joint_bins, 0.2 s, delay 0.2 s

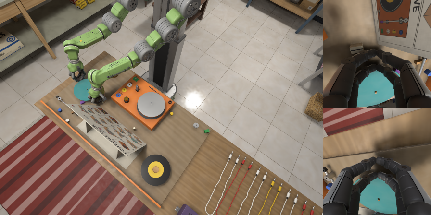R joints 6 8 36 50 154 97 -25, 617 -234 43, 24 4 -97, -96 19 -23, 0, tips 19 -8 146, 18 5 146, -18 7 145, -18 -6 146. L joints -19 36 10 42 157 88 -17, 656 -12 42, 21 -12 -97, 96 -15 23, 0, tips 18 5 146, 18 -8 146, -18 -8 146, -18 5 146. Torso joints 834. Base. Camera 876 588 1114, -39 -20 -90, -61 78 10

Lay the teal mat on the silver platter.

128 127 129 129 127 130 127 0 128 128 128 128 129 128 128 128 128 128 128 128 128 127 130 129 127 130 127 0 128 128 128 128 128 128 128 128 128 128 128 128 128 128 128 128
